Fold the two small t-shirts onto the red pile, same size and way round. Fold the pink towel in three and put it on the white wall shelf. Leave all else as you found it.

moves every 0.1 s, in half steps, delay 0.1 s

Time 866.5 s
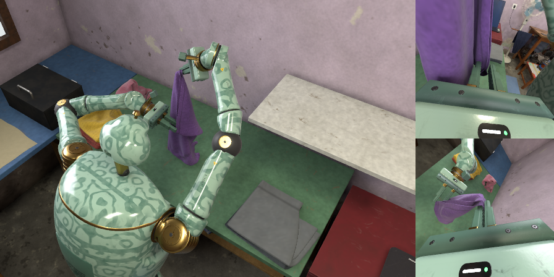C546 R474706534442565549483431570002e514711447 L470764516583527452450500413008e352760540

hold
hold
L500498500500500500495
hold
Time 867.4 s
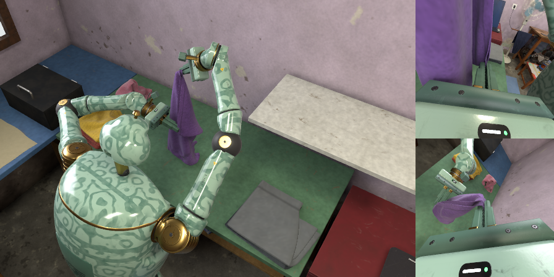C546 R474706534442565549483431570002e514711447 L471764515583527452450500413002e353760541

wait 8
R503504501501498497500 L493498498499496504500
R504508505504496494500 L486496496497492511500
R507512508508494491500 L480496496493490517500
R509516510508494487500 L475494495492488520500
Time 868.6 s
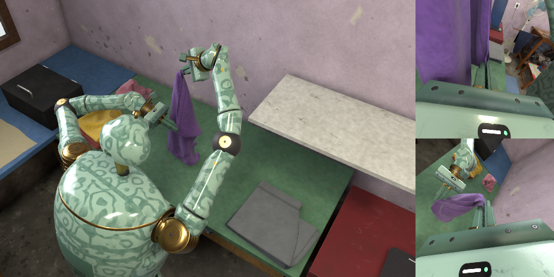C546 R475707535442565549480430569002e514711447 L469764515584530454453497412002e352758540

R510518511508494487500 L473492494490486522500
R508516512510492486500 L473490494491484524500
R508516512511492488500 L473492494491486524500
R510516511509494489500 L473490496491486524500
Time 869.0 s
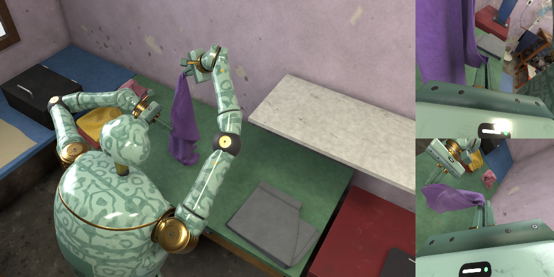C546 R477711538446567551470428562002e515712448 L464763514583540461465483408002e347753538

R510514511508494487500 L475488495490486522500
R508514510510494486500 L477486495490486522500
R508514510511494488500 L475486495489486525500
R510512511509494489500 L478486497490486522500
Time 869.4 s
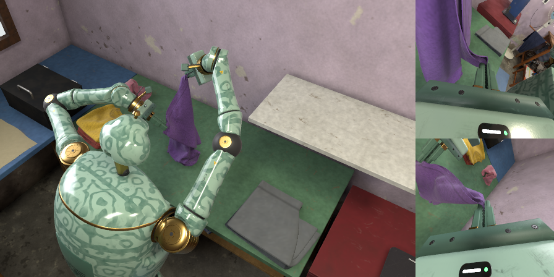C546 R479715541450568553460427555002e515714449 L458760513579552467479472406002e345749537

R506512513507494489500 L480486496492484521500e499476498
R504512513507498489500 L480484498492482520500
R506512511 L482480497491480518500
R508512510501504496500 L483480499494478514500
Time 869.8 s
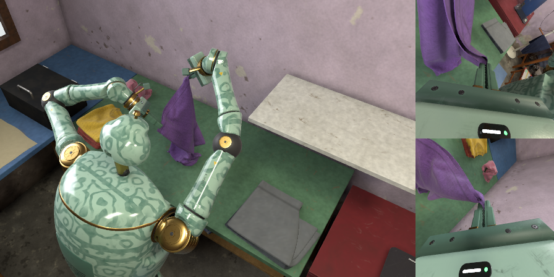C546 R480718544453569556452427549002e515715450 L453757513573562472496463407002e345745536

R506512513501506496500 L483480499494476514500
R504510511 L483476499494476514500
R506510511501504497500 L483474499494476514500
R508510510501506496500 L483474499494476514500
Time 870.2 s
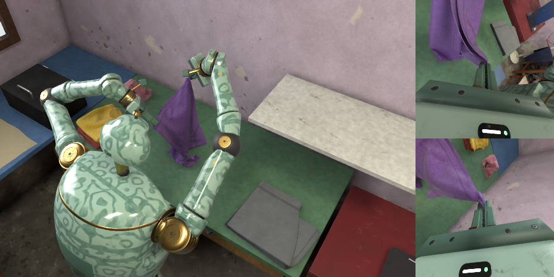C546 R482721547457569558452428550002e515716451 L450753513570569482518459411002e345741535

R506510511501506496500 L483472499494476514500
R504508511499504498500 L485470499494476514500
R504508511499504498500 L485470501496476514500
R506510511501506496500 L485468501496476514500
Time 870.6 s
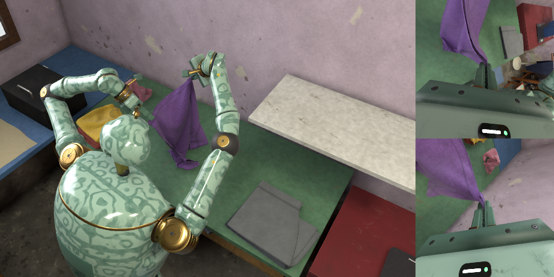C546 R483723550461570559452429552002e513717452 L446747514564576491539458418002e347735535

R503510510501506496500 L485466499494476513500
R503508510501504496500 L485466499494476513500
R504506511501504497500 L487464500494476514500
R504506511501506497500 L487464500494476514500e517456488
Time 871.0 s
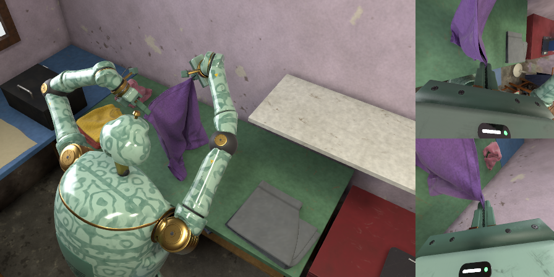C546 R484726552465571561452431554002e512717453 L443740514557582499557459428002e351728535

R505506509499506498500 L489468499495478512500
R502504506499504498500 L489470499497480511500
R499504504 L494476500497486509500
R501502504501502497500 L496484499497490505500
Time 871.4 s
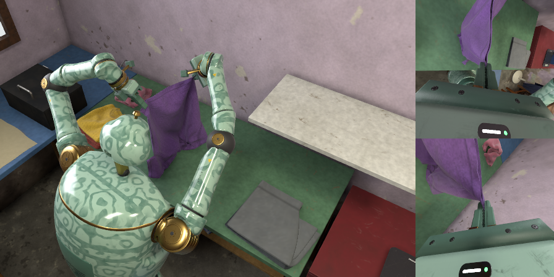C546 R485727555468572562454431556002e510718455 L440732514548587505572463441002e355720532

L497492499
hold
hold
hold
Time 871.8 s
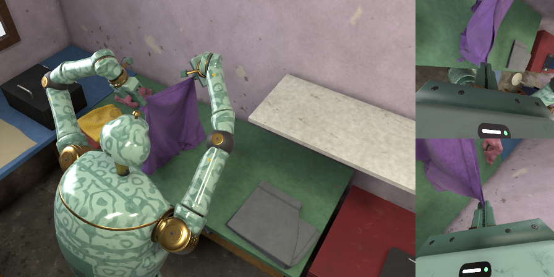C546 R485728555470572563454431556002e510718455 L440730514546588506576464445002e356718532

hold
hold
hold
hold
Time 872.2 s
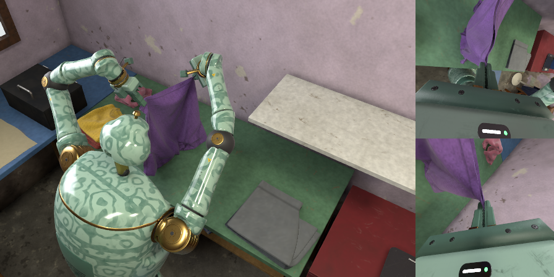C546 R485728555470572563454431556002e510718455 L440730514546588506575464445002e356718532

hold
hold
hold
hold
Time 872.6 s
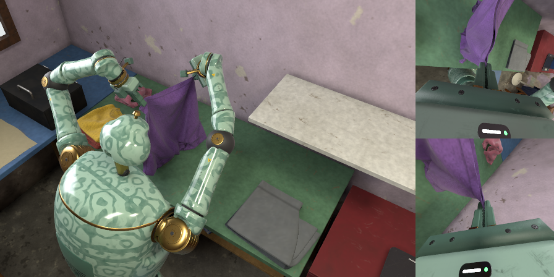C546 R485728555470572563454431556002e510718455 L440730514546588506575464445002e356718532

hold
hold
hold
hold
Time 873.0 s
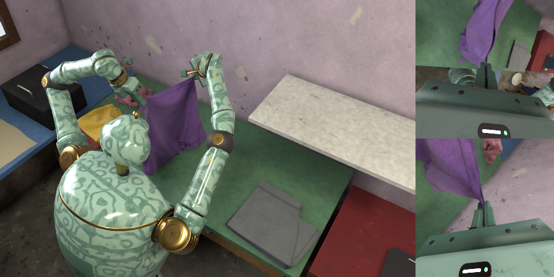C546 R485728555470572563454431556002e510718455 L440730514546588506575464445002e356718532

hold
hold
hold
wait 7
B501506503
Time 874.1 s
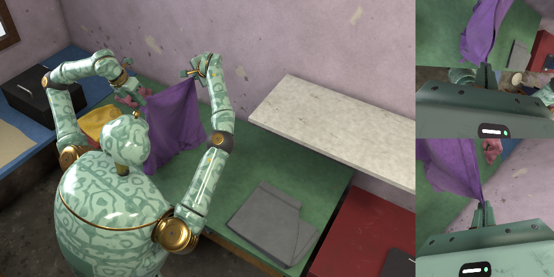C546 R485728555470572563454431556002e510718455 L440730514546588506575464445002e356718532

B504519511
B506533519
R490504508497500499500 B507540523
L493500504 B506536521
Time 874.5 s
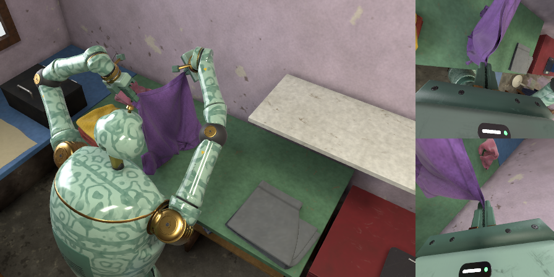C546 R473728566467572561452431554002e503718464 L429730523546589508578465448002e347718536

R503496495 B505525514
hold
hold
hold
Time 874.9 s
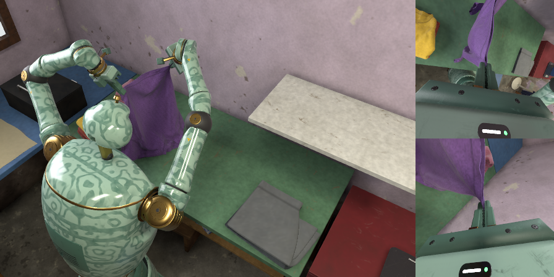C546 R461728575465572560449432553002e492718477 L419730531546588509579464451002e333718541

hold
hold
hold
hold
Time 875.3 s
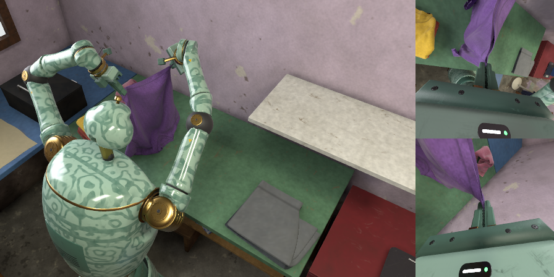C546 R461728575465572560450432553002e493718476 L419730530546588510579464451002e334718541

hold
hold
hold
hold
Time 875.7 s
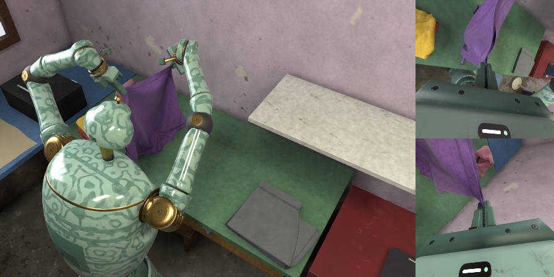C546 R461728574465572560450432553002e493718476 L419730530546588510579464451002e334718541

hold
hold
hold
hold
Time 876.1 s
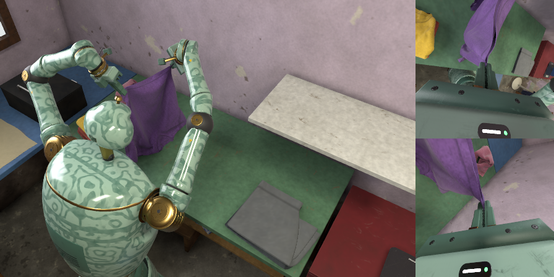C546 R461728574465572560450432553002e493718476 L419730530546588510579464450002e334718541

hold
hold
R501516502 L500516500501500502500
R502536506 L503536501502502506500
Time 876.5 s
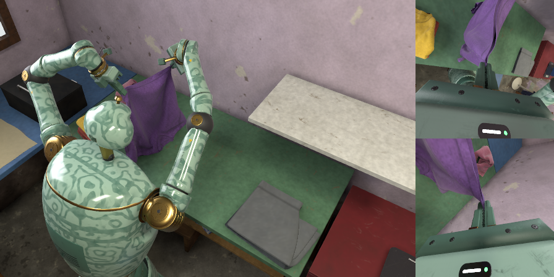C546 R461728574465572560450432553002e493718476 L419731530546588510579465450002e334718541

R505556509499498498500 L506556504501502508500
R507568508 L508568506501502510500
R507574508501498497500 L509574501501504510500
R507574508501498497500 L512574498501504510500
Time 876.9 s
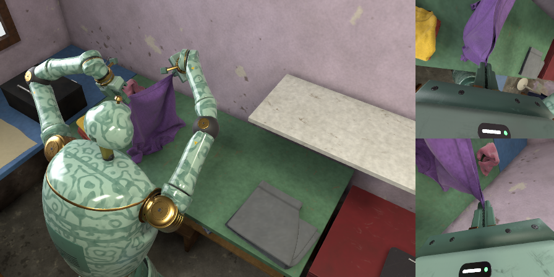C546 R463742577465572560449432553002e498724477 L421744531540591510580470449002e335721544

R508572506501498497500 L514572498501502510500
R508572504499498496500 L515570495504502511500
R508570504499498498500 L517568493504504511500e529502512
R507568502501498497500 L518568492501504510500
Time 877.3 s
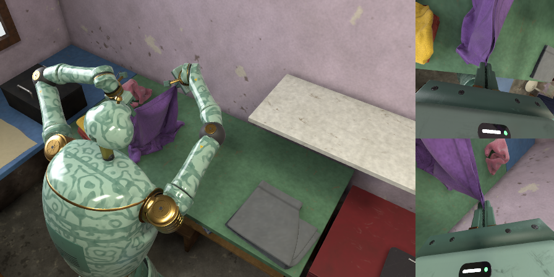C546 R465758578466573559447433552002e503732477 L424760531532594510581478446002e339725547

R508566498 L518566492501502510500
R508564498499498498500 L518564492502502512500
R511562494499496498500 L522564489504502513500
R515564489497496499500 L523564486505500515500
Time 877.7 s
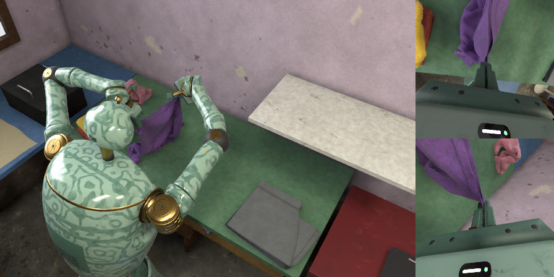C546 R466773579466573559445434551002e508740477 L428775529524597510582486444002e347726551

R524564484497496499500 L526562483505498515500
R530560482497494499500 L531560479507498515500
R535558478497494499500 L534558474507498515500
R536556476497496499500 L535556472506498517500
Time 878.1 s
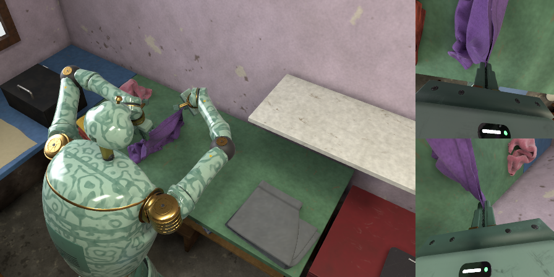C546 R472787575464574557443435550002e513748475 L435790525512598515583498444002e364727554

R538556475496496499500 L535554472506500517500
R538554475496496499500 L538552473505500515500
R536548476497496499500 L538548473505498515500
R534546476496496499500 L539546471505496515500
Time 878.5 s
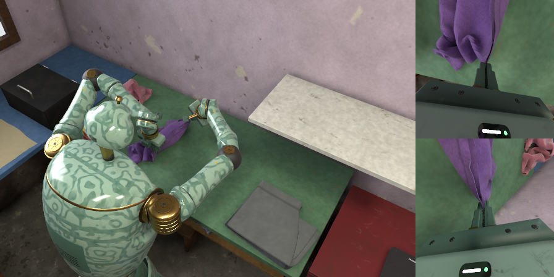C546 R481799570463576554441436549002e519755471 L443802519499598518583511445002e385730552

R534546476496496501500 L541544470505496515500
R536544476496496501500 L543544469506498517500
R538542475496498499500 L546542468505498515500
R536540476496498499500 L545540469505496515500
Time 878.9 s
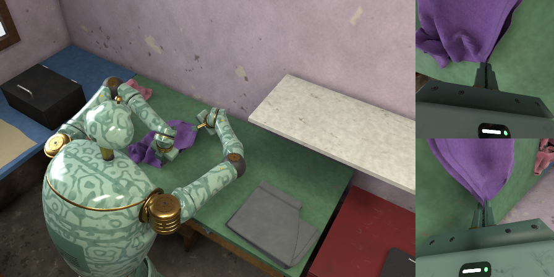C546 R489810565461577551440437549002e523761467 L453812512486596522582524448002e405734545

R531536477496496501500 L541532470504498513500
R529528478496496501500 L538526473504498511500
R522520482496498501500 L529520480502498508500
R515512489 L518514486502500506500
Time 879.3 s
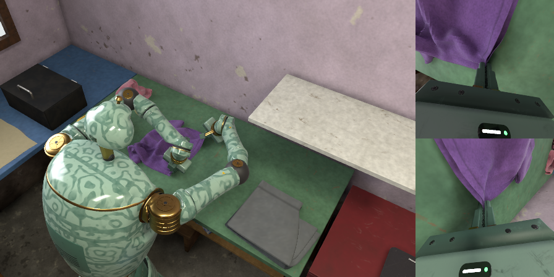C546 R496817561459578547440438550002e525765463 L462819506475594524580534451002e421740535

R506506494 L508506491
hold
L500498500
hold
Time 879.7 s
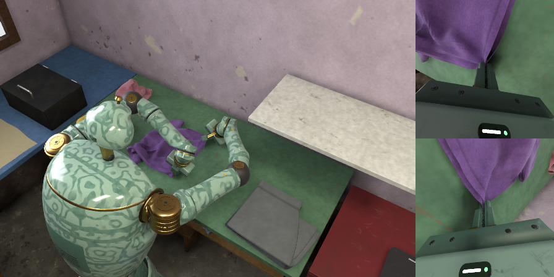C546 R497819560459578547440438550002e526766462 L463821505474593525579536451002e424741531

hold
hold
R498498501 L498500501
hold
hold
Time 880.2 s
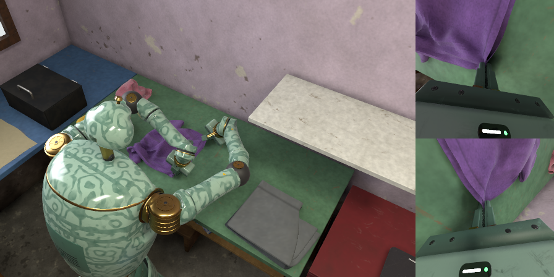C546 R497818560459578547440438550002e526766462 L464821505474593525579536451002e424741531

hold
hold
R498498501500500500519 L500500500500500500519
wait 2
R499500498
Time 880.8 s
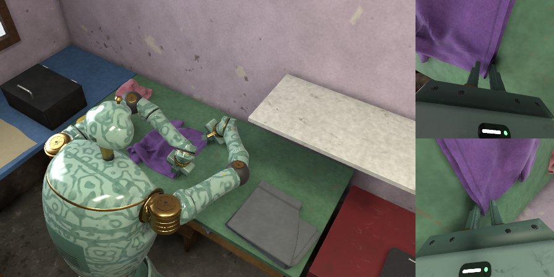C546 R497818560459578547440438550021e526766462 L464821505474593525579536451021e424741531

R504492494499500498506 L501490496500500500506
R513478487496504495500 L508474491
R515466481491508492507 L511456490499500498507
R511458475489514491500 L508446493498502494500
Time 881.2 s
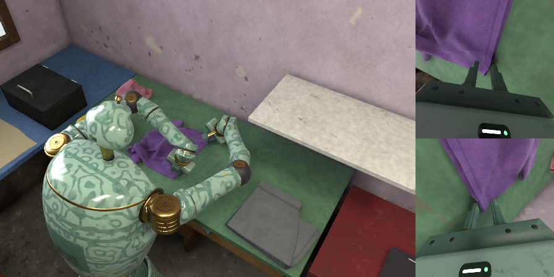C546 R499816558462580546439441553034e527764461 L465817504474593525579535451034e425740531

R501462477487520492504 L493444504492504490504
R489472480485526499500 L476446518488506483500
R484480482485530501504 L460452532487508479504
R480484483485532501500 L446456541487508479500
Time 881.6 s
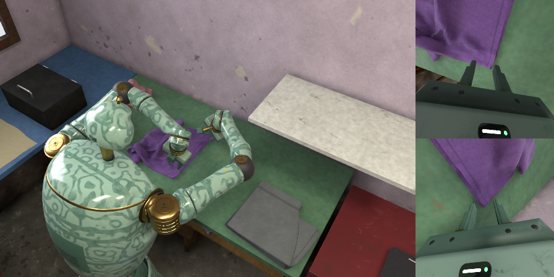C546 R499809554473586543448449569042e529755459 L462805507485597519581524446042e417733536

R479486481486532502504 L441460546485508480504
R479488480486532502500 L444466548485508480500
R482490476486532502504 L452472547488508481504
R483490474486530502500 L467478540491510484500
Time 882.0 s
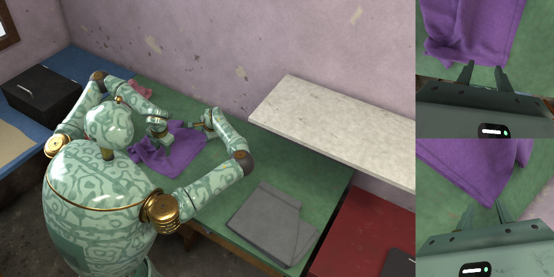C546 R495806549482590539467457584050e529749460 L450797517502600509579504439050e392731550

R486490471489530504500 L481484538496510487500
R490490468491532505500 L488488540502508493500
R490492463492534507503 L493488542505508496503
R490492461492532509500 L495488544507510496500
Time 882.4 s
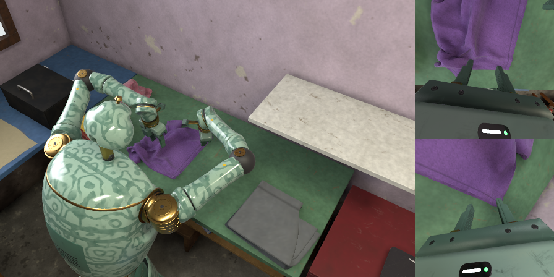C546 R492804543489593535491464593053e529744458 L446794526511599507575496434053e376732555

R489494459490532509500 L496490547507510496500
R489494459490532508500 L499490549508510498500
R488494458492532507503e506482486 L501492550508510498503
R490494455492534507500 L503492549507508496500
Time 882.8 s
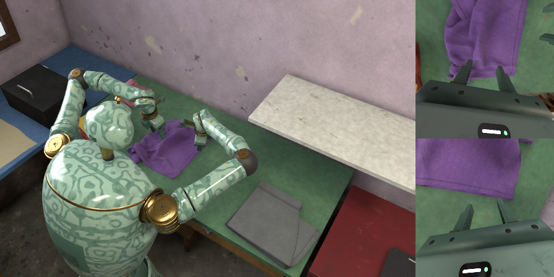C546 R490803534492595531516470594056e531742455 L445792537515598511569498428056e370731555

R490494455492534507500 L507492548507508496500
R488494458492532507500 L507492548507510496500
R489496459492532507503 L509494548507510496503
R487496460492532507500 L512496544507510496500e497496499
